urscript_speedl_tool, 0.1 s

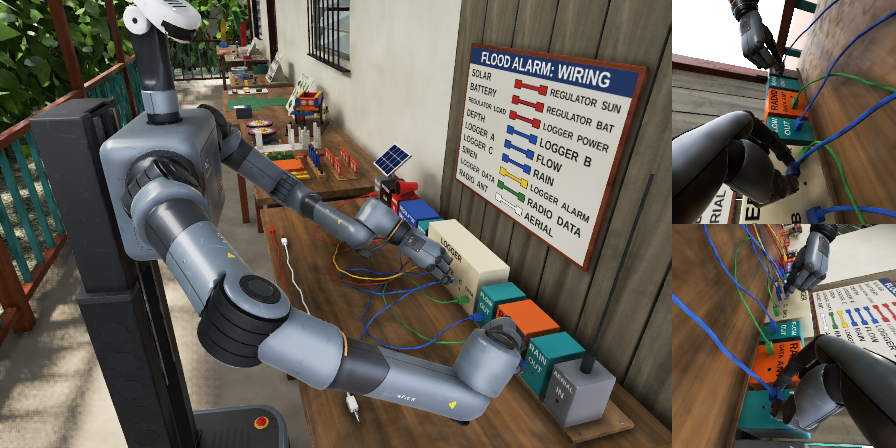R 324 585 590, 65 74 15, -1 -19 98, 3, tips 16 33 123, 25 59 125, 6 45 64, -14 43 57. L 252 583 865, 65 74 18, -46 19 87, 3, tips 18 -32 124, 25 -59 126, 6 -45 63, -14 -43 56. Base. Camera 1499, 0 45 89, 100 1 0

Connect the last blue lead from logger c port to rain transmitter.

speedl(in_tool([0.000, 0.000, 0.000, 0.00, 0.00, 0.00]), a=5) # right
rq_move(255) # right
set_thumb([0.000, 0.000, 0.000]) # right
set_index([0.000, 0.000, 0.000]) # right
set_middle([0.000, 0.000, 0.000]) # right
set_ring([0.000, 0.000, 0.000]) # right
speedl(in_tool([0.000, -0.004, 0.003, 0.03, 0.01, 0.03]), a=5) # left
rq_move(255) # left
set_thumb([0.000, 0.000, 0.000]) # left
set_index([0.000, 0.000, 0.000]) # left
set_middle([0.000, 0.000, 0.000]) # left
set_ring([0.000, 0.000, 0.000]) # left
set_base([0.000, 0.000, 0.00])
